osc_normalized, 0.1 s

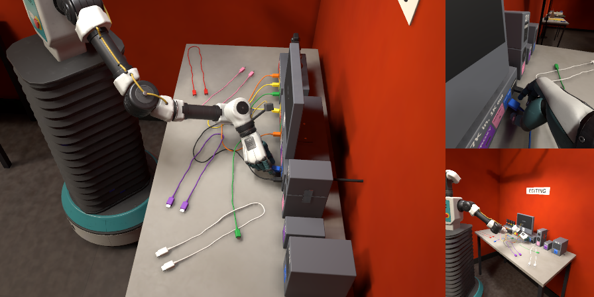R 311 -779 37, 42 -37 -83, -65 -76 1, 20, tips 16 23 124, 15 72 125, 6 44 68, -10 41 61, -22 40 54. Base. Camera -367 -1384 1089, 42 54 -73, 79 -61 0

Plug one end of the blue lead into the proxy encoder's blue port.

[-0.020, 0.016, -0.009, 0.000, 0.000, 0.000, 0.59, 0.000, 0.000, 0.000, 0.000, 0.000, 0.000, -0.003, 0.001, -0.015, 0.000, 0.007, 0.006, 0.000, 0.000, 0.000, 0.000, 0.000, 0.000]
